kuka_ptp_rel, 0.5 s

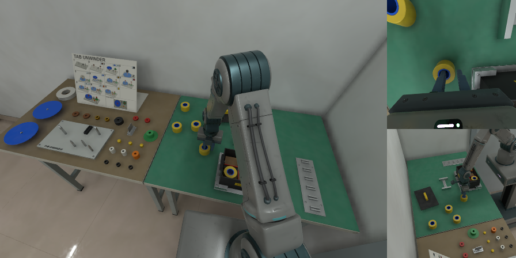R joints -25 43 -5 111 9 26 16, 504 172 843, 0 1 -100, -6 -100 -1, 27. Torso joints 563. Base. Camera 0 163 1570, 64 11 -76, 17 -99 0

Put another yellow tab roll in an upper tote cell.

PTP_REL {A1 -0.01, A2 0.10, A3 0.00, A4 -0.04, A5 0.02, A6 -0.03, A7 0.02}
GRIP(23.2)
